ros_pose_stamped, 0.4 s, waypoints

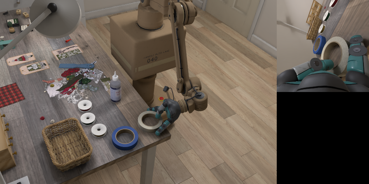R 603 -315 53, -25 -94 -21, 6 21 -98, 98, tips 0 17 94, 70 40 120, -70 40 120. Camera 1290 -807 965, -63 38 -68, 48 88 3
pose: {position: {x: 0.6034, y: -0.3148, z: 0.0535}, orientation: {x: -0.101, y: -0.772, z: 0.622, w: 0.080}}
gripper: {position: 0.0977}
thumb: {thumb_x: 0.0000, thumb_y: 0.0168, thumb_z: 0.0937}
index: {index_x: 0.0697, index_y: 0.0402, index_z: 0.1196}
middle: {middle_x: -0.0697, middle_y: 0.0402, middle_z: 0.1198}

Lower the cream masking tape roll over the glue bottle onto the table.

pose: {position: {x: 0.6034, y: -0.3149, z: 0.0534}, orientation: {x: -0.101, y: -0.772, z: 0.622, w: 0.080}}
gripper: {position: 0.0721}
thumb: {thumb_x: 0.0000, thumb_y: 0.0168, thumb_z: 0.0939}
index: {index_x: 0.0520, index_y: 0.0294, index_z: 0.1264}
middle: {middle_x: -0.0543, middle_y: 0.0316, middle_z: 0.1264}
